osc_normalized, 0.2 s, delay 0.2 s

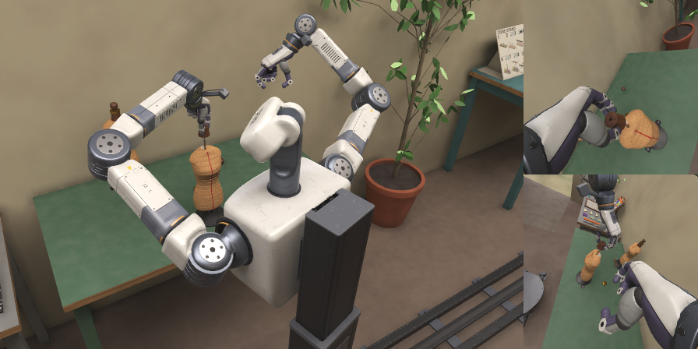R 434 -374 1256, -11 9 -99, 62 79 0, 34, tips 15 12 111, 15 81 112, 6 43 74, -10 40 66, -22 39 59. L 521 -137 1163, 0 0 -100, -65 76 0, 27, tips 15 -26 124, 24 -68 125, 6 -68 125, -10 -43 56, -22 -42 51. Base. Camera -481 627 1889, 56 -58 -59, -71 -70 1

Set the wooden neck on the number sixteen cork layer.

[0.000, 0.000, 0.000, 0.000, 0.000, 0.000, 0.29, 0.000, 0.000, 0.000, 0.000, 0.000, 0.000, 0.000, 0.000, 0.000, 0.000, 0.000, 0.000, 0.000, 0.000, 0.000, -0.002, -0.001, -0.029, 0.000, 0.000, 0.000, 0.75, -0.007, -0.002, -0.001, 0.000, 0.000, 0.000, 0.000, 0.000, 0.000, 0.000, 0.000, 0.000, 0.000, 0.000, 0.000, 0.000, 0.000, 0.000]
